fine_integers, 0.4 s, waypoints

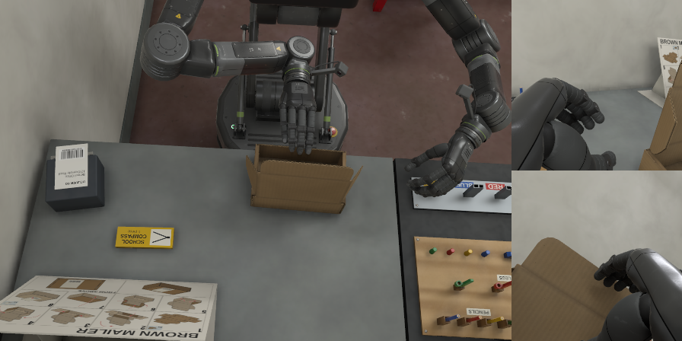R 518 -1 970, 84 1 -54, 54 0 84, 79, tips 15 0 125, 21 94 126, 4 94 126, -13 95 121, -28 95 107. L 552 248 918, 20 -78 -60, -93 4 -36, 35, tips 15 -22 125, 21 -72 125, 4 -72 125, -12 -72 122, -27 -75 109. Base. Camera 1014 -108 1920, -41 1 -91, -4 100 3
51784,-93,96959,16081,16259,8943,7868,1452,7,12451,2068,9382,12591,354,9367,12571,-1282,9467,12138,-2774,9521,10696,55231,24795,91826,15831,-19593,11486,3513,1488,-2169,12475,2065,-7157,12540,417,-7207,12522,-1221,-7235,12190,-2724,-7460,10944,0,0,0

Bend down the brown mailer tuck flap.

55860,366,99471,14516,14931,10373,7922,1460,15,12454,2063,9399,12588,359,9384,12572,-1301,9424,12110,-2753,9519,10751,55234,24790,91831,15834,-19614,11486,3532,1501,-2151,12475,2062,-7162,12538,420,-7150,12516,-1220,-7161,12184,-2718,-7477,10944,6,5,0
